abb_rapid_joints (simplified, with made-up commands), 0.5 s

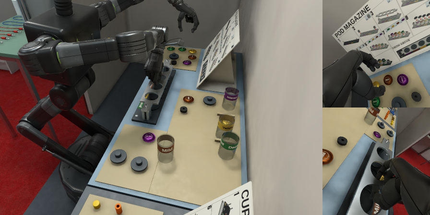R joints 105 -12 -105 80 -79 114 4, 394 51 54, 5 -3 -100, -6 -100 3, 3, tips 17 35 106, 19 62 108, 6 45 63, -10 43 56, -22 42 50. L joints 110 78 -85 115 74 -81 47, 469 378 190, 0 0 -100, -98 -17 0, 44, tips 15 -17 124, 24 -77 126, 6 -76 125, -10 -40 66, -22 -40 59. Torso joints 225. Base. Camera 630 -805 660, -19 74 -65, 97 25 0
T_ROB_R: MoveAbsJ [104.5,-12.3,-104.6,79.9,-79.1,114.2,4.0], v10, fine, tool0;
T_ROB_R: g_MoveTo 3.5;
T_ROB_R: Set_thumb [17.2,34.8,106.4];
T_ROB_R: Set_index [18.6,61.5,108.1];
T_ROB_R: Set_middle [6.3,45.0,62.7];
T_ROB_R: Set_ring [-10.2,42.7,55.5];
T_ROB_R: Set_little [-22.1,42.0,50.5];
T_ROB_L: MoveAbsJ [110.4,77.9,-84.6,115.4,73.9,-81.3,47.4], v10, fine, tool0;
T_ROB_L: g_MoveTo 44.4;
T_ROB_L: Set_thumb [14.6,-17.0,123.9];
T_ROB_L: Set_index [23.6,-76.5,125.6];
T_ROB_L: Set_middle [6.1,-76.2,125.1];
T_ROB_L: Set_ring [-10.1,-40.2,65.8];
T_ROB_L: Set_little [-21.7,-39.5,59.4];
Set_torso [224.8];
Set_base [0.0,0.0,0.0];

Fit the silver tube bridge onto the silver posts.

T_ROB_R: MoveAbsJ [103.1,-12.1,-103.3,79.8,-80.5,115.5,4.4], v20, fine, tool0;
T_ROB_R: g_MoveTo 0.0;
T_ROB_R: Set_thumb [21.0,55.8,92.6];
T_ROB_R: Set_index [22.8,39.9,91.3];
T_ROB_R: Set_ring [-10.4,42.9,55.3];
T_ROB_R: Set_little [-21.7,42.0,50.4];
T_ROB_L: MoveAbsJ [110.4,77.8,-84.6,115.3,73.9,-81.3,47.4], v10, fine, tool0;
T_ROB_L: g_MoveTo 44.2;
T_ROB_L: Set_thumb [14.6,-17.3,123.9];
T_ROB_L: Set_index [23.0,-75.9,125.6];
T_ROB_L: Set_middle [6.0,-76.8,125.0];
T_ROB_L: Set_ring [-10.1,-40.3,65.5];
T_ROB_L: Set_little [-21.5,-38.7,58.6];
Set_base [0.0,-0.1,0.0];
